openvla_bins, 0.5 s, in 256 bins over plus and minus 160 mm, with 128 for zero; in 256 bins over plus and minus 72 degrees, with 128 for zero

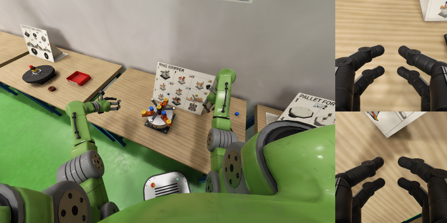R 280 -23 746, -1 56 83, 90 -36 26, 20, tips 19 -18 147, 18 18 146, -18 18 147, -18 -18 146. L -349 -61 765, 33 -22 92, 90 35 -24, 19, tips 18 18 147, 18 -18 147, -18 -18 147, -18 18 146. Base. Camera 743, 0 -56 -83

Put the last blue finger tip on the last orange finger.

218 126 153 128 128 127 39 128 128 128 128 128 128 128 128 128 128 128 128 128 128 128 128 128 128 40 128 128 128 128 128 128 128 128 128 128 128 128 128 128 128
